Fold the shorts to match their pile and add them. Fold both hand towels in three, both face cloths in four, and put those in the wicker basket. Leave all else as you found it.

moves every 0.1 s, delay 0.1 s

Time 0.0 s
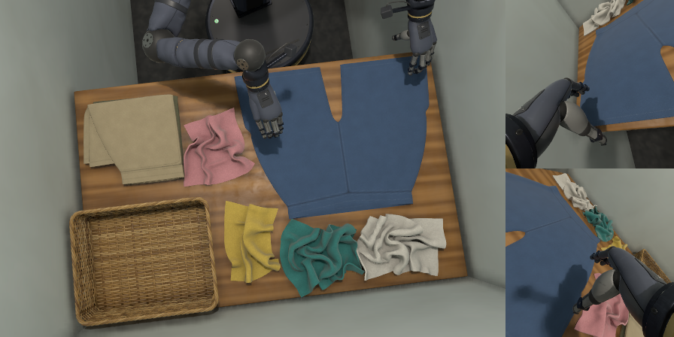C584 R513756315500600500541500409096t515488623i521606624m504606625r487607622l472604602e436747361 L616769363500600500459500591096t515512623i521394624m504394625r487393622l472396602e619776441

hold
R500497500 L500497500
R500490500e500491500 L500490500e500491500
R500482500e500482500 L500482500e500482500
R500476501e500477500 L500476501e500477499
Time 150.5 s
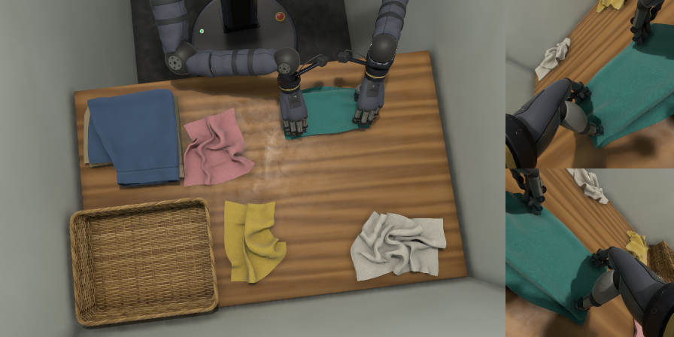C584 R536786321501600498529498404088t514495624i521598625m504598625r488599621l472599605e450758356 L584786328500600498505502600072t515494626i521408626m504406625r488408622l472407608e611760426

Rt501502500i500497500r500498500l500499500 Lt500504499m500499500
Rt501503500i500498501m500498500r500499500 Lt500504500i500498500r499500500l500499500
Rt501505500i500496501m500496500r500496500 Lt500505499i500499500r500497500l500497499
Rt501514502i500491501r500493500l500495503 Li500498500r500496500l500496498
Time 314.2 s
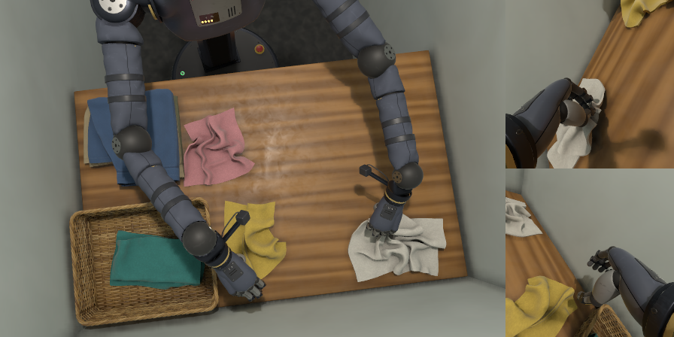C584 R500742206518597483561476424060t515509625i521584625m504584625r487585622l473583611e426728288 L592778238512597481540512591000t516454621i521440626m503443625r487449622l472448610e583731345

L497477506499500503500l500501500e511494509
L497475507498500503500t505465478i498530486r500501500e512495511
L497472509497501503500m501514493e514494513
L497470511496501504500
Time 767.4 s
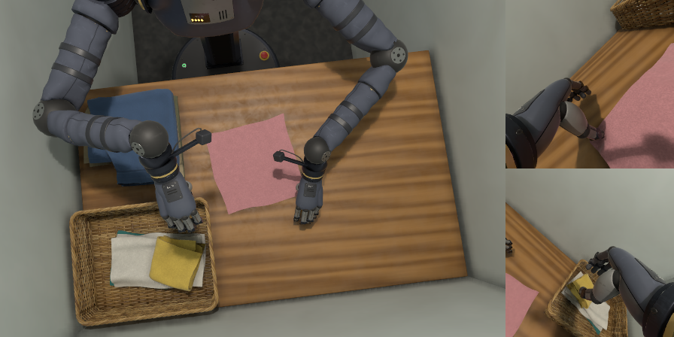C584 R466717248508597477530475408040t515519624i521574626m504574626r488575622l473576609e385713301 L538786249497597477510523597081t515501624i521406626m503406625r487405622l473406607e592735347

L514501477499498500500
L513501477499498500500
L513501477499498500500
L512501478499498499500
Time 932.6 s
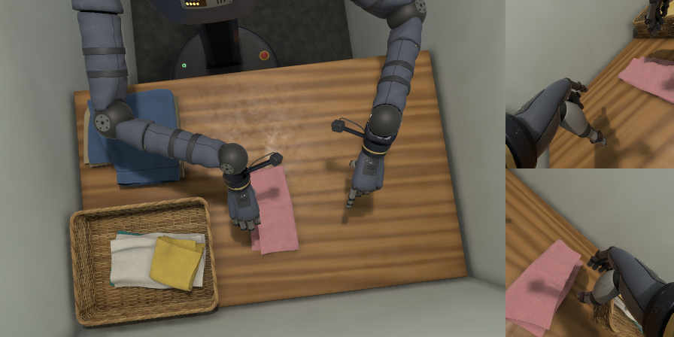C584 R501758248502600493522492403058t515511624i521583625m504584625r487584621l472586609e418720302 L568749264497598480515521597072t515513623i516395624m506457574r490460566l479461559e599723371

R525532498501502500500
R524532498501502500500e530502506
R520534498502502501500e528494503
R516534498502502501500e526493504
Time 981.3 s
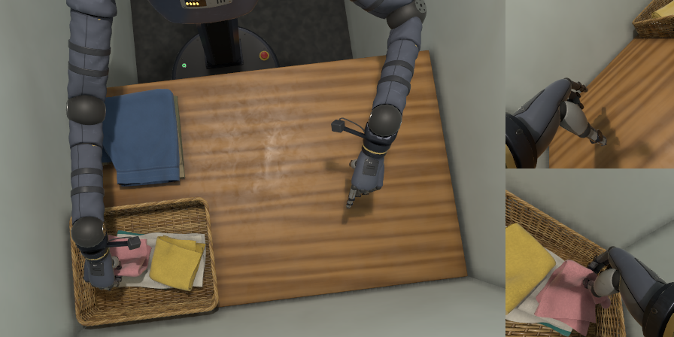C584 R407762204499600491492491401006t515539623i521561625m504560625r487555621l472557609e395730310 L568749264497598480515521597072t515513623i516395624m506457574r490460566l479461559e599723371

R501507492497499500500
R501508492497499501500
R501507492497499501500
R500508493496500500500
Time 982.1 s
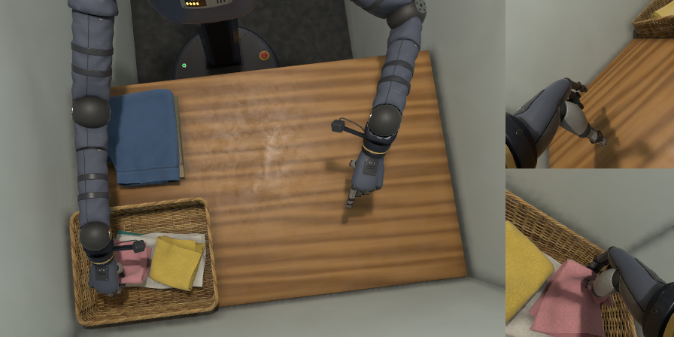C584 R408768197498599483494483402006t515540623i521561625m504561625r487555621l472557609e398729309 L568749264497598480515521597072t515513623i516395624m506457574r490460566l479461559e599723371

R500506498498500500500
R500503499
hold
hold
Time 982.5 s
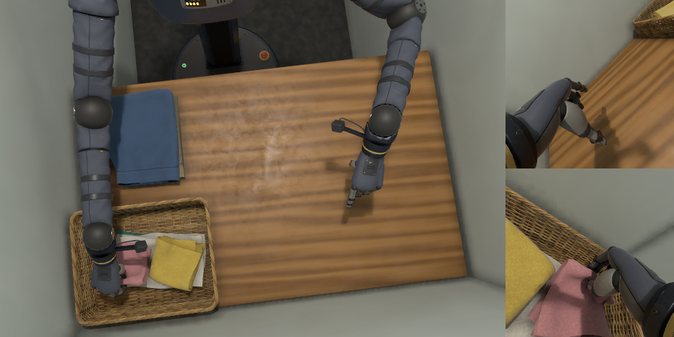C584 R408771196499598481494481402006t515540623i521561625m504561625r487555621l472557609e399729309 L568749264497598480515521597072t515513623i516395624m506457574r490460566l479461559e599723371

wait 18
R500500499
R500500498t502509497i500492498m500496499r500501500l500501500
R500500497t501499500i500499499m500501500r500506500l500506500
R499500498t500492501i500502500m500503500r500508500l500508500
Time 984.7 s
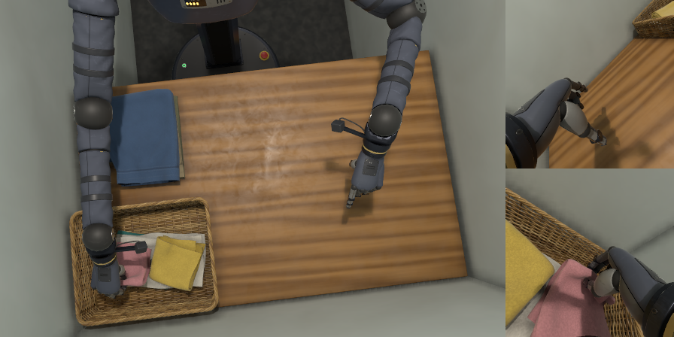C584 R408771195499598480494480402007t515539623i521561626m504561625r487556622l472558609e400729308 L568749264497598480515521597072t515513623i516395624m506457574r490460566l479461559e599723371

R500499498t500485502i500508500m500509500r500510500l500511500
R500499498t500490501i500504500m500503500r500505500l501505500
R500499497t500486501i500510500m500508500r500510500l501510500
R500500497t500496500i500502500m500501500r500504500l500504500
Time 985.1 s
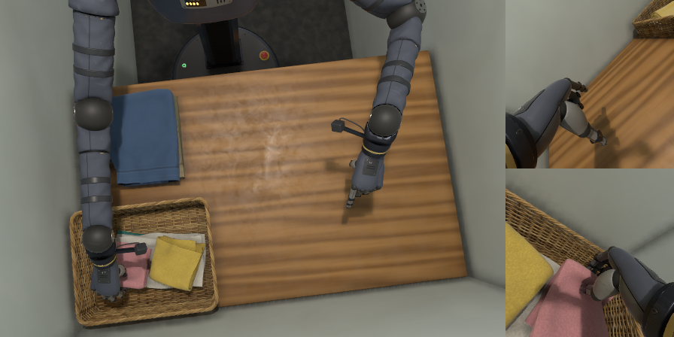C584 R407771194499598480494480402025t515527624i521567625m504567625r487566622l472568609e401728307 L568749264497598480515521597072t515513623i516395624m506457574r490460566l479461559e599723371

R500500498t500493500i500507500m500508500r500509500l500509500
R500500498499500500500t500499500i500501500m500503500r500503500l500503500
R500499498t500494500i500507500m500508500r500507500l500507500
R500500498t500498500i500502500m500502500r500502500l500502500
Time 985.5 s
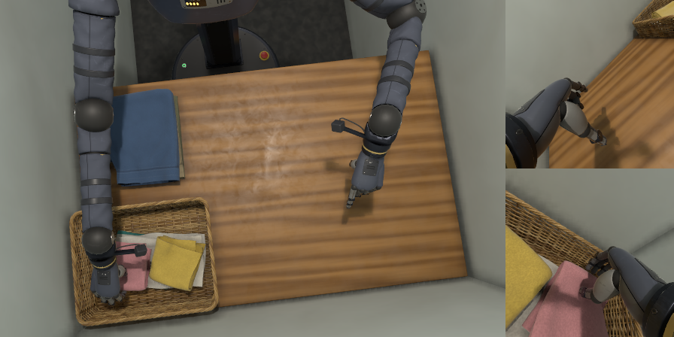C584 R407771193499598480494480402038t515521625i521573626m504573626r487574622l473576609e401726306 L568749264497598480515521597072t515513623i516395624m506457574r490460566l479461559e599723371

R500500498t500493500i500507500m500506500r500507500l500507500
R500500497
Rr500504500l500504500
R499500498
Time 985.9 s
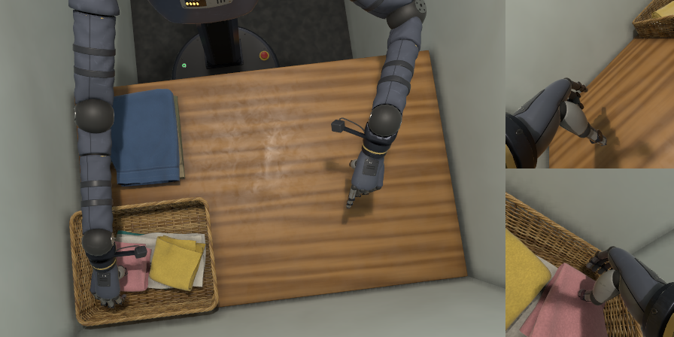C584 R407771192499598480494479402050t515514625i521579626m504579626r487580622l472583609e402725306 L568749264497598480515521597072t515513623i516395624m506457574r490460566l479461559e599723371

hold
hold
hold
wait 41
R500491500
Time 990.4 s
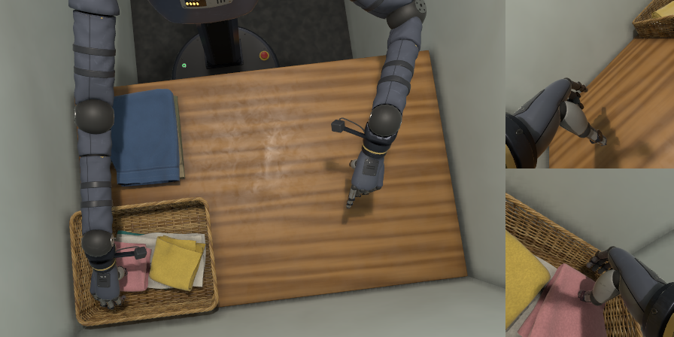C584 R407771192499598480494479402052t515513625i521580626m504580626r487581622l472583609e403724305 L568749264497598480515521597072t515513623i516395624m506457574r490460566l479461559e599723371

R500480501
R501469503500499500500
R504462507500498500500t500497500i500503500m500504500r500503500l500503500
R508460512500498500500t500488500i500512500m500512500r500512500l500511498
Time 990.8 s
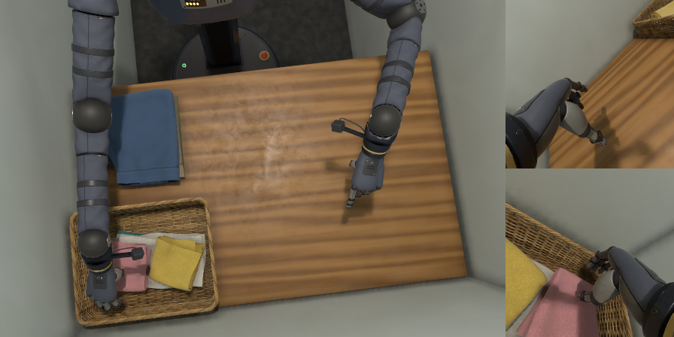C584 R407763192499598479494479402052t515513625i521580626m504580626r487581622l472583609e401724305 L568749263497598480515521597072t515513623i516395624m506457574r490460566l479461559e599723371

R511463518500498500500t500480500i500520500m500520500r500520500l500517495
R516468523500496500500t501478498i500522498m500522499r500521500l500517493
R518470525500494500500i500514498m500515499e487507508
R522474527501493500500r500507500l500505497
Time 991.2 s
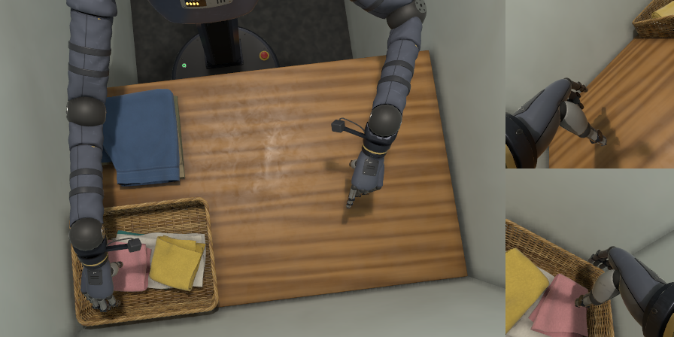C584 R412747199499598478498478402089t515495625i521599626m504599626r487599622l472599605e396728309 L568749264497598480515521597072t515513623i516395624m506457574r490460566l479461559e599723371

R524478528501493500500r500503500
R527482528501494500500
R528484528501494500500
R530485529501494500500
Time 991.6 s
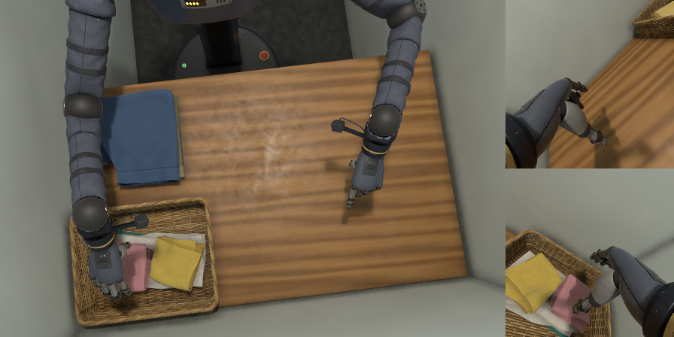C584 R422737211501598478507478403096t515488623i521606624m504606625r487607622l473602604e393731312 L568749264497598480515521597072t515513623i516395624m506457574r490460566l479461559e599723371

R531487529501494499500
R533490528500493499500
R534492527500493500500
R534494527500493500500
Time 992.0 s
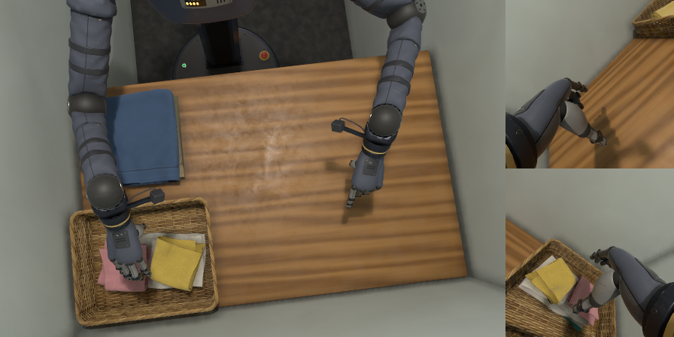C584 R435731223503598478516478404096t515488623i521606624m504606625r487607622l473602603e394734313 L568749264497598480515521597072t515513623i516395624m506457574r490460566l479461559e599723371

R534494527500492500500
R534495526500492500500
R534495525500493499500
R535496525500494499500
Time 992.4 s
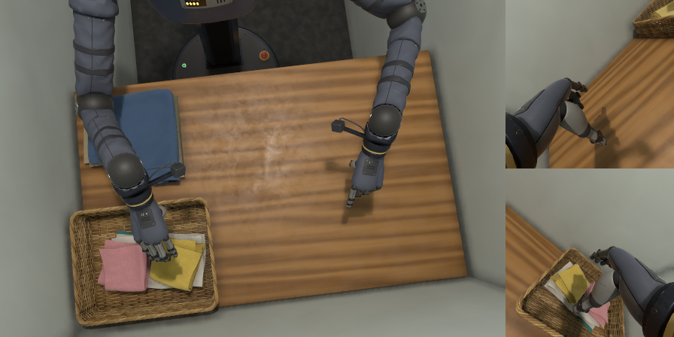C584 R450729235505597478526478406096t515488623i521606624m504606625r487607622l473602603e398737314 L568749264497598480515521597072t515513623i516395624m506457574r490460566l479461559e599723371

R536496525500494500500
R536497525500494500500
R536497524500494500500
R536498524499494499500
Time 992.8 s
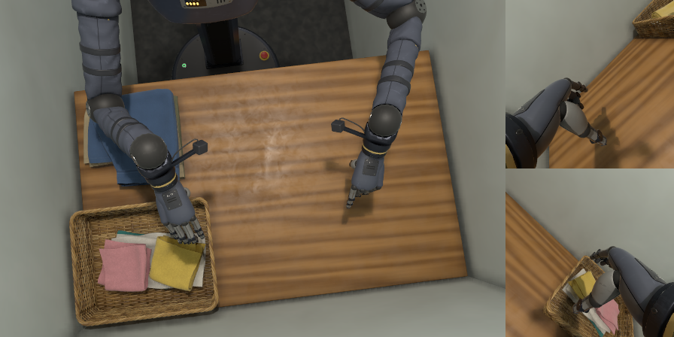C584 R466727246508597478535477409096t515488623i521606624m504606625r487607622l473603603e405738314 L568749264497598480515521597072t515513623i516395624m506457574r490460566l479461559e599723371

R534498523499494499500e510498496
R528500519500495500500e502492493
R520499513500497500500e502493495
R510500507
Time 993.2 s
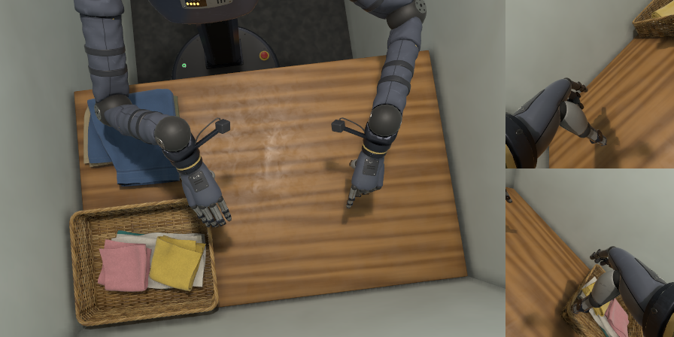C584 R480727255510597478542476412096t515488623i521606624m504606625r487607622l473603603e409738313 L568749264497598480515521597072t515513623i516395624m506457574r490460566l479461559e599723371

R503500503
hold
R500500500500499500500
hold
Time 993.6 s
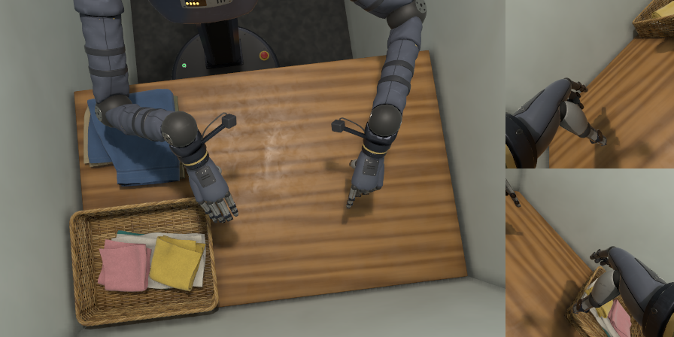C584 R483727257510597478543476413096t515488623i521606624m504606625r487607622l472603603e410737312 L568749264497598480515521597072t515513623i516395624m506457574r490460566l479461559e599723371

hold
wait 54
Lm500500501
Li502500500m499498513r500500504l500500502
Li504500500m498487534r499497529l502504514
